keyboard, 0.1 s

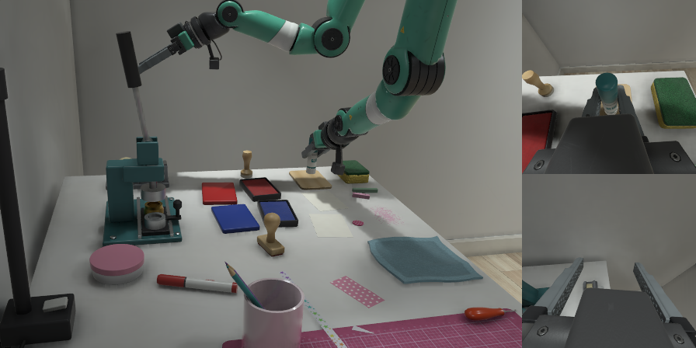R -272 209 1225, -84 54 -4, -4 0 100, 80. L 150 416 1260, -24 57 78, 96 0 30, 23. Base. Camera 491, 2 35 93, 100 -5 0

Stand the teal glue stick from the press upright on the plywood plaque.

L> f4 x6
